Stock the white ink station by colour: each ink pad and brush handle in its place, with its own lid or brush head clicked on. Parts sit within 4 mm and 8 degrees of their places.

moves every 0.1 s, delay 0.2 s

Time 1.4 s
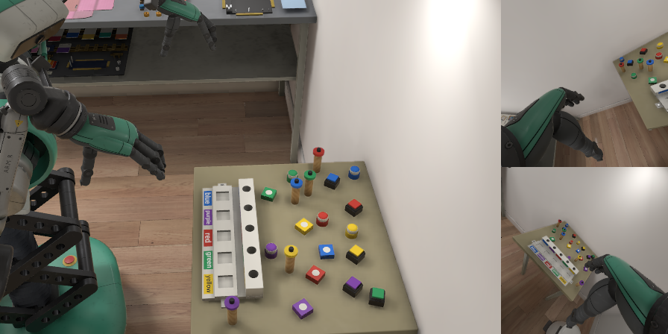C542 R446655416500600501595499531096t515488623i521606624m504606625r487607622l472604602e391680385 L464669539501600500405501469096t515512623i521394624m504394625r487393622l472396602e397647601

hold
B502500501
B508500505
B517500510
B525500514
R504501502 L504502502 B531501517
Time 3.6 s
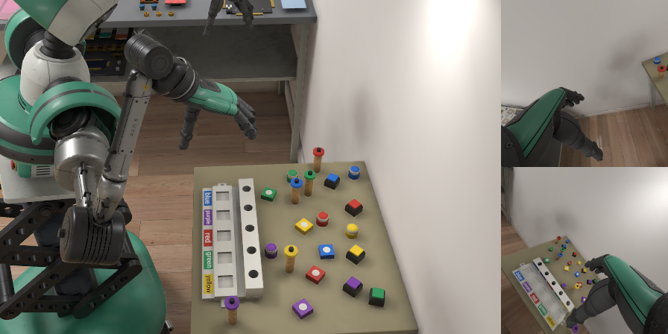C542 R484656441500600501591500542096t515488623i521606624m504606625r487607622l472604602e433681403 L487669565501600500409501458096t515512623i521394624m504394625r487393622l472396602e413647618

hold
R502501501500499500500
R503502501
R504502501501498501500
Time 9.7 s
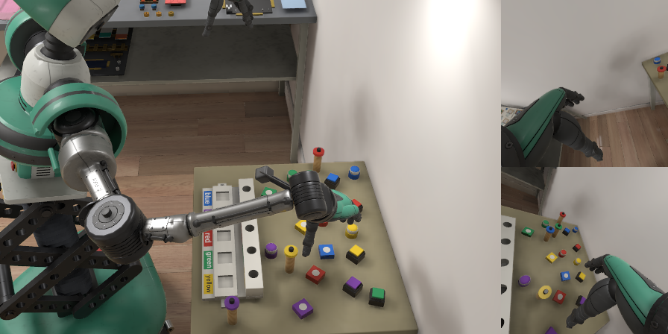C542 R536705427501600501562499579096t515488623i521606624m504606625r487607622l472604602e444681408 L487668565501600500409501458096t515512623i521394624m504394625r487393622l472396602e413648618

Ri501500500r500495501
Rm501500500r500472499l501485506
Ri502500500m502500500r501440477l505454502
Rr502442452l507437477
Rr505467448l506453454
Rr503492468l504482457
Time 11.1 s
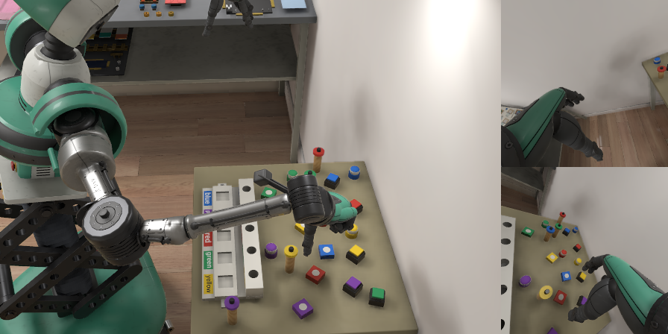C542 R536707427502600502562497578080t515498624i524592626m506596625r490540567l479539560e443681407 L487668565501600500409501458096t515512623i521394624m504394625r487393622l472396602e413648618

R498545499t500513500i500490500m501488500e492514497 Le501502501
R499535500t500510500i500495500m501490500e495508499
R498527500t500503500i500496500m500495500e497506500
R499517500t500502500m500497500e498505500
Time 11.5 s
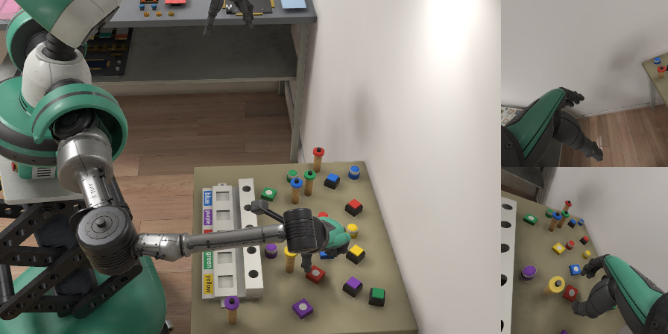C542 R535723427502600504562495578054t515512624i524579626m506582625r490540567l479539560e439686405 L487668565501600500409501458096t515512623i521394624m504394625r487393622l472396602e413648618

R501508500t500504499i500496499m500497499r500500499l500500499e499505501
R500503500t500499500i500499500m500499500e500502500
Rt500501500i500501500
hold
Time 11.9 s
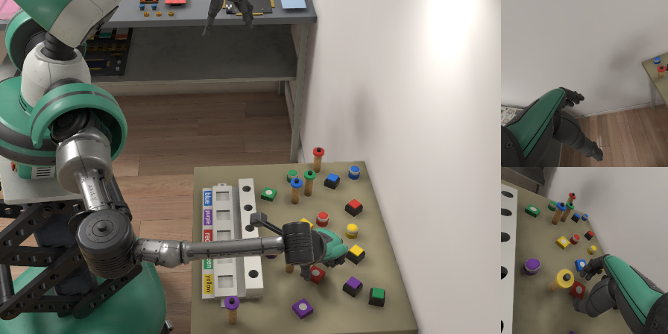C542 R535731427502600504562495578042t515518624i524574625m507575625r490540566l479539559e438688405 L487669565501600500409501458096t515512623i521394624m504394625r487393622l472396602e413649618

Rt500501500l500500501
hold
hold
R500500499
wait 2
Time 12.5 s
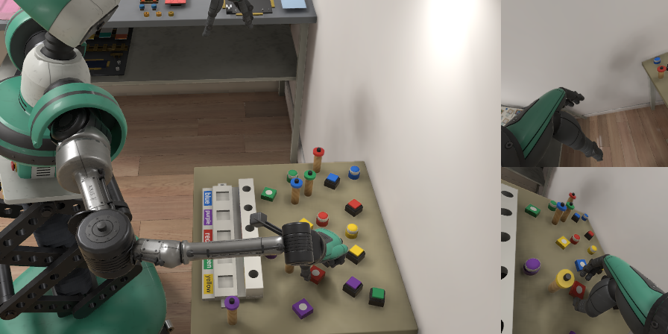C542 R535732426502600504562495578043t515518624i524576625m506576625r490540566l479539560e438688405 L487669565501600500409501458096t515512623i521394624m504394625r487393622l472396602e413648618

hold
R500501500
R501503499
R501507499
R500510500
R500510500
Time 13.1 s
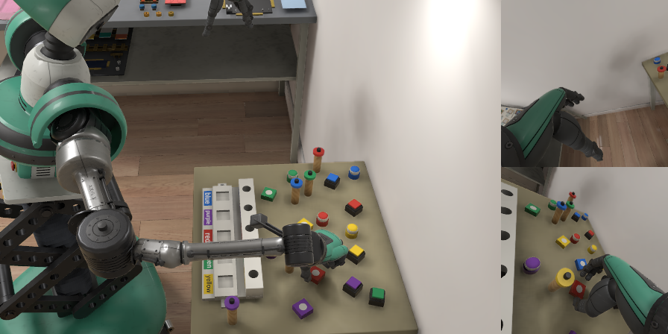C542 R535732426502600504562495578043t515518624i524576625m506576625r490540566l479539560e439688405 L487668565501600500409501458096t515512623i521394624m504394625r487393622l472396602e413648618

R499508500
hold
hold
R500502500
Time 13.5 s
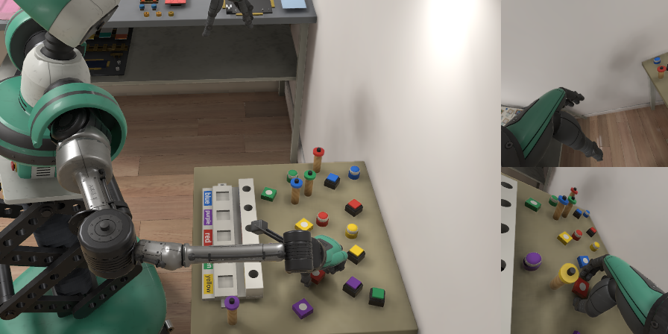C542 R535736426502600504562495578043t515518624i524576625m506576625r490540566l479539560e439688405 L487668565501600500409501458096t515512623i521394624m504394625r487393622l472396602e413648618

hold
Rt501502500i500497500m500497500
Rt500504500i500495500m500495500
R500501500i500495500m500495500
Ri500495500m500495500
Rt501504500i500495500m500495500
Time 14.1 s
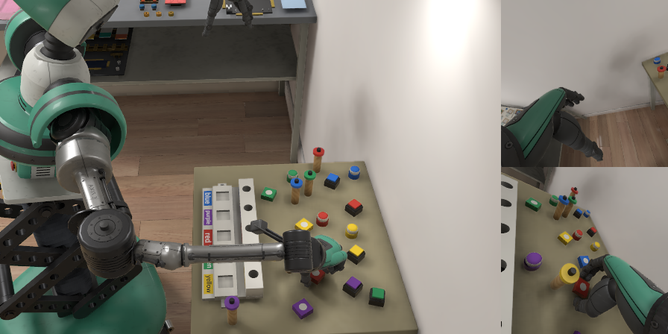C542 R535736426502600504562496578040t515518624i524574625m506573625r490540566l479539560e439688405 L487668565501600500409501458096t515512623i521394624m504394625r487393622l472396602e413648618

Rt500504500i500495500m500495500
R500500500t500504500i500495500m500495500
R501497501t500505500i500495500m500495500
R502493503t500505500i500495500m500495500
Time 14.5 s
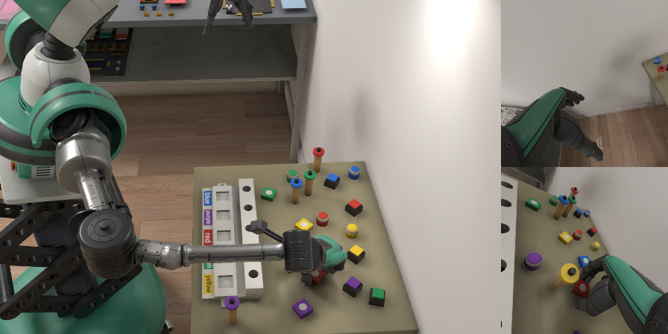C542 R535736426502600504562496578032t515520624i524567625m506567625r490540566l479539560e439688405 L487668565501600500409501458096t515512623i521394624m504394625r487393622l472396602e413648618

R506486510500501499500t501503499i500498499m500498499
R511482520500502499500t501509498i499497499m500497498r500500499l500501498
R518483531500504500500t501515497i499495498m500495497r500500497l501500497
R523486539500505500500t501515497i499494498m500494498l501500497
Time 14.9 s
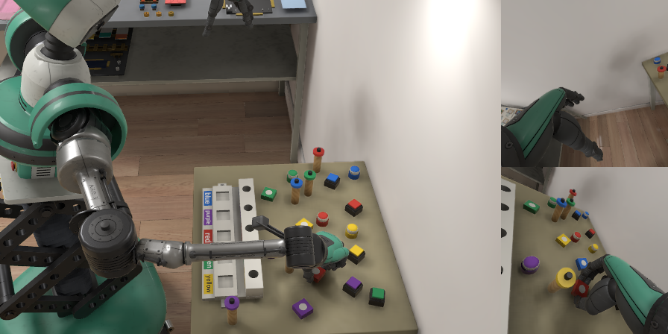C542 R536734427502600504563496578027t515522625i524564626m506564626r490540566l479539560e439688406 L487669565501600500409501457096t515512623i521394624m504394625r487393622l472396602e413648618

R526489544500505500500t501515497i499492498m499493498r500500497l501500497
R526493545500505500500r500500497
R526496545500505499500l500500498
R526499545500505499500m500493497r500500497l500500498
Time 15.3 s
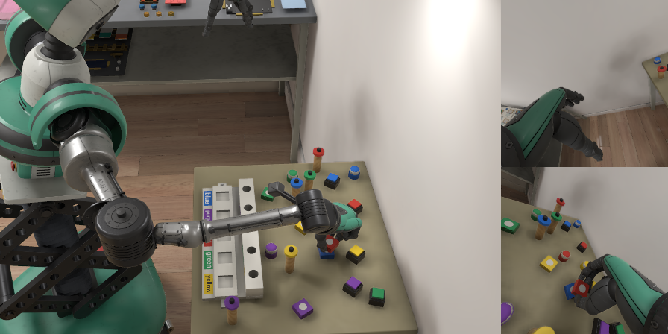C542 R545727443503600504568496573026t515523624i524564625m507564625r491540563l479539557e448683409 L487668565501600500409501457096t515512623i521394624m504394625r487393622l472396602e413648618

R526500544500505499500
R524501542500505500500r500501497l500501498
R519501533500504500500
R514502523500503499500
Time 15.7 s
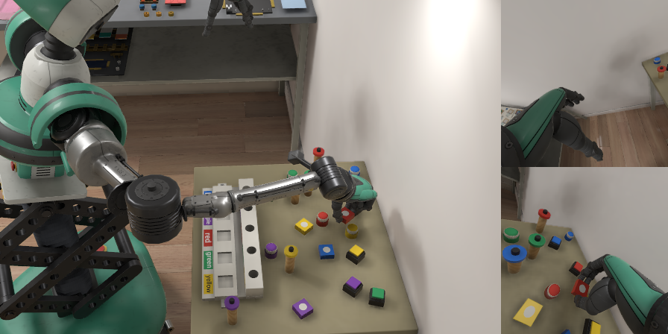C542 R555726461503600503572496569025t515523624i524564625m506564625r491540560l479539554e460677418 L487668565501600500409501458096t515512623i521394624m504394625r487393622l472396602e413648618

R507503512r499501499l500501498
R502505504
hold
Rr500501499l500501499
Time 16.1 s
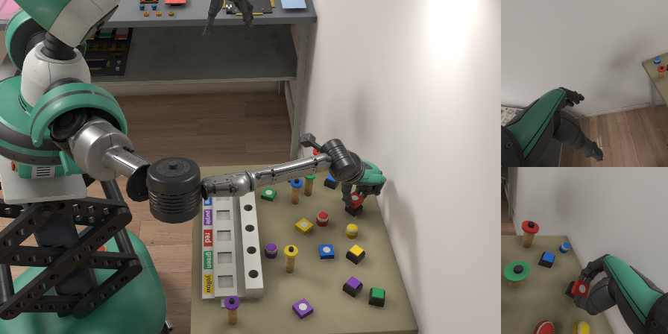C542 R563727474503600503576496565025t515523624i524564625m506564625r490541557l479540552e466674425 L487669565501600500409501458096t515512623i521394624m504394625r487393622l472396602e413648618

hold
hold
R501501501t502525493i498488496m499489496r500501500l500500501
R502503503t504536486i497482493m499483492
R502506502500500501500t504538485i497481493
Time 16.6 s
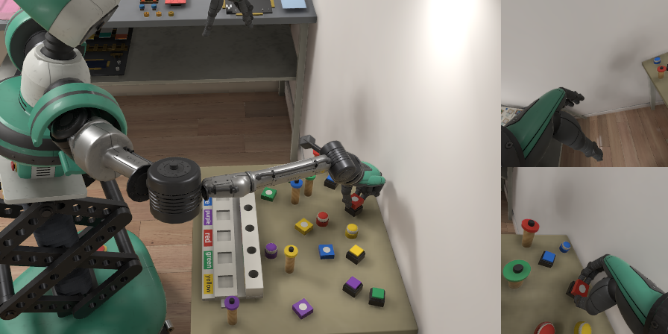C542 R563728474504600503576495565025t515523624i524564625m506564625r490542556l478542551e466674425 L487669565501600500409501458096t515512623i521394624m504394625r487393622l472396602e413648618

R501509500t504538485i498480493m499481492
R499510499l501500500e501498501
R499510499e500496501
R498512498
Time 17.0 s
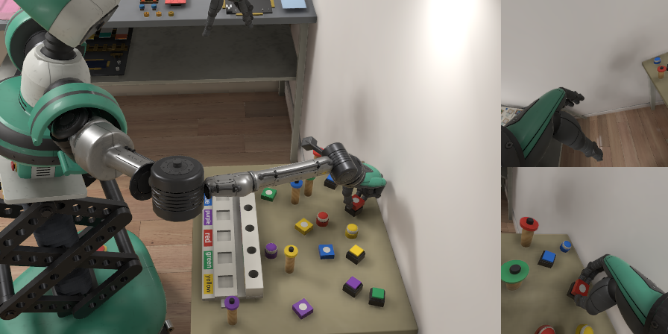C542 R564730475503600503576496565024t515524624i523564625m506563625r490543556l478542551e468675426 L487669565501600500409501457096t515512623i521394624m504394625r487393622l472396602e413648618

R499516497
R499520496
R498523496
R498523495
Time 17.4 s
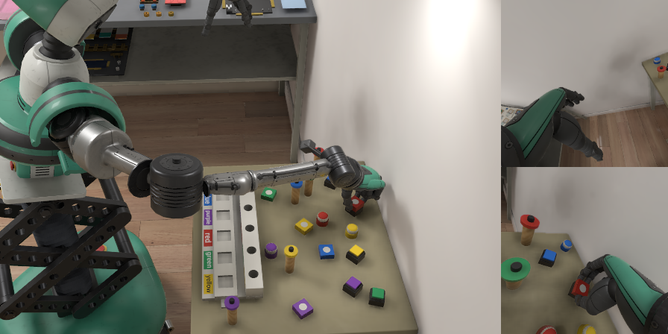C542 R564732475504600504576494565024t514524624i525563625m506563625r490543556l478542551e468673427 L486668565501600500409501458096t515512623i521394624m504394625r487393622l472396602e413648618

hold
hold
R499510498t504533488i496483494m499483493l500500499
R500499500t504530490i496485495m499485494
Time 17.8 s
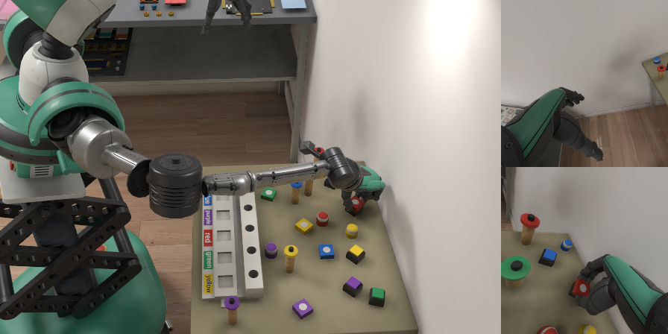C542 R564732475505600504576493565023t514525624i525563625m506564625r490543556l478542551e468674427 L486668565501600500409501457096t515512623i521394624m504394625r487393622l472396602e413648618

R498493500t504527491i497486495m500486494
R494487499500498500500t503521495i498489497m500489496r499501499
R482481496500494499500t502521494
R469478492500490500500
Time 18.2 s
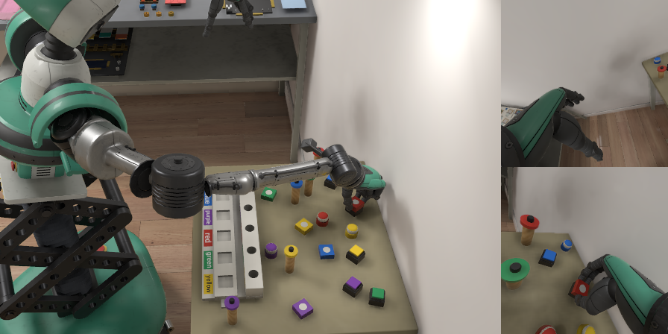C542 R563731475503600503576496565024t514524624i524563626m506564626r490543556l478542551e467673426 L487669565501600500409500458096t515512623i521394624m504394625r487393622l472396602e413649618

R458481488500486500500i498490497m499490496
R452485487501483500500
R449489487501482501500
R448490487500482501500
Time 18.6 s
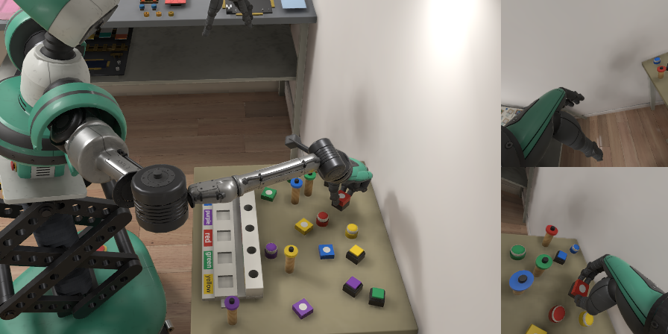C542 R552723471503600503566495575025t515524624i524564626m506564626r489543556l478542550e459675418 L487668565501600500409501458096t515512623i521394624m504394625r487393622l472396602e413648618

R447492486500482501500
R447494486500482501500
R447496486500481501500e471524490
R447497486500481501500t501521494e470522492
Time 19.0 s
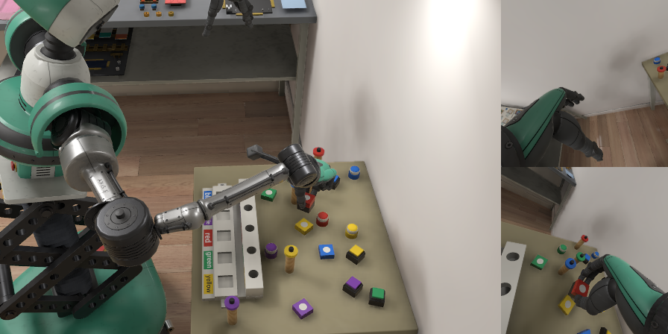C542 R530719465503600504545495589025t515524624i523564626m506564626r489543556l478542550e445686408 L487668565501600500409501458096t515512623i521394624m504394625r487393622l472396602e413648618

R447500485500482501500
R448501486500482501500
R449505487500482501500
R452511487500483502500
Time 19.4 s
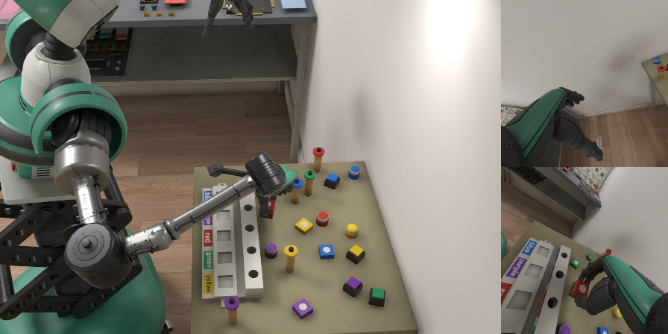C542 R508718459502600505520495598025t514524624i523564626m506564626r489543556l478542550e431697404 L487669565501600500409500457096t515512623i521394624m504394625r487393622l472396602e413649618

R464516490500487502500e476512501
R478517494500492501500
R489513497
R496509499t500521494
